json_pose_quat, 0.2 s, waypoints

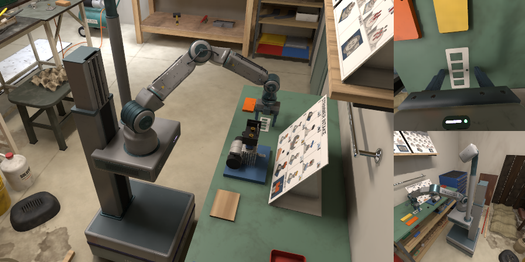R 571 329 15, -1 0 -100, 100 1 -1, 72. Base. Camera 621 -967 987, -23 74 -63, 96 30 0
{"arm": {"position": [0.571, 0.329, 0.015], "rotation": [0.003, -0.703, -0.712, 0.001], "gripper": 0.072}, "base": [0.000, 0.000, 0.000]}

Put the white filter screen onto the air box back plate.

{"arm": {"position": [0.571, 0.329, 0.013], "rotation": [0.002, -0.701, -0.713, 0.001]}, "base": [0.000, 0.000, 0.001]}
